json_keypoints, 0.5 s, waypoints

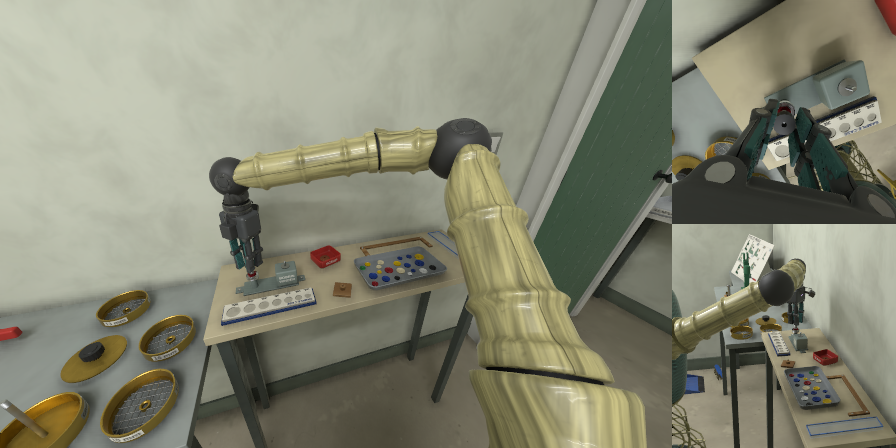R 684 -13 97, 0 0 -100, -75 -66 -1, 25. Camera 134 -36 464, 82 -35 -46, -39 -92 0
{"arm": {"points": [683.6, -13.4, 217.3, 700.9, 2.0, 97.5, 667.5, -27.7, 97.2]}}

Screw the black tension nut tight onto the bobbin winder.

{"arm": {"points": [683.8, -16.0, 217.1, 701.1, -21.6, 97.2, 668.8, -9.3, 96.9]}}
